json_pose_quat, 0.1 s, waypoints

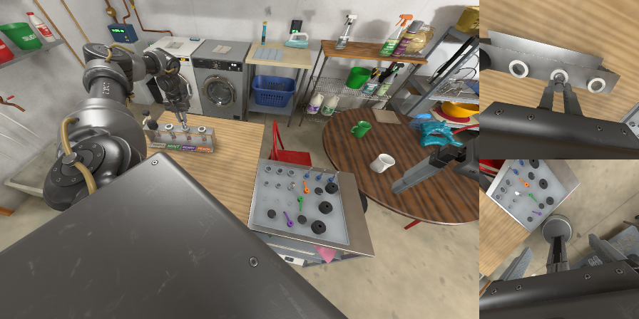R 367 -123 1359, 0 0 -100, 0 -100 0, 110. L 410 725 1038, -1 0 -100, 58 -82 0, 18. Base. Head 42 53. Camera 105 50 1588, 45 40 -80, 66 -75 0
{"right": {"position": [0.367, -0.123, 1.359], "rotation": [0.000, 1.000, -0.001, 0.000], "gripper": 0.110}, "left": {"position": [0.410, 0.725, 1.038], "rotation": [0.001, 0.953, 0.302, -0.003], "gripper": 0.018}, "base": [0.000, 0.000, 0.000], "head": [0.726, 0.924]}

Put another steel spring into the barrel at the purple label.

{"right": {"position": [0.368, -0.123, 1.359]}, "left": {"position": [0.410, 0.725, 1.014], "rotation": [0.001, 0.953, 0.302, 0.002], "gripper": 0.013}, "head": [0.718, 0.924]}
